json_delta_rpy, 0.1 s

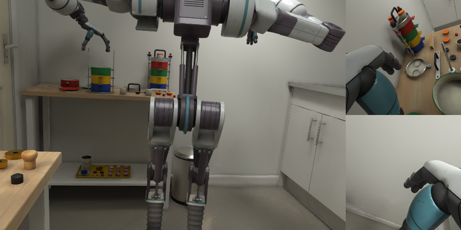R 650 -428 1159, 0 0 -100, 100 0 0, 119, tips 21 -14 152, 30 130 154, 6 130 155. L 633 551 1040, 1 -2 -100, -60 80 -2, 119, tips 21 22 147, 30 -138 149, 6 -138 150. Base. Camera -1185 60 1023, 98 -1 -20, 0 -100 7

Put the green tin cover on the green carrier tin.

{"left": {"position": {"x": 5.7, "y": 4.0, "z": -12.2}, "rotation": {"roll": -0.3, "pitch": -0.1, "yaw": -1.9}}}
